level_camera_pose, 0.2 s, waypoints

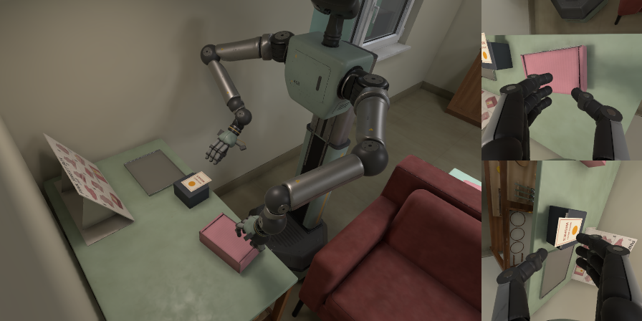R -56 906 1039, -52 66 -54, -30 -73 -61, 45, tips 0 -32 145, 23 31 147, 0 30 147, -23 31 147. L 89 880 616, -19 90 39, 57 42 -70, 30, tips 0 25 144, 23 -23 146, 0 -23 147, -23 -23 147. Base. Camera 1824, 4 65 75, 100 -7 0
R486726510448566446470427439045t500500500i500500500m500500500r500500500 L522720404481590539557542430030t500500500i500500500m500500500r500500500 B500500500

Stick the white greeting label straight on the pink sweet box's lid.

R486727507444561444463421451046 L526720396481589542561544434031t500500501m500500499r500500499
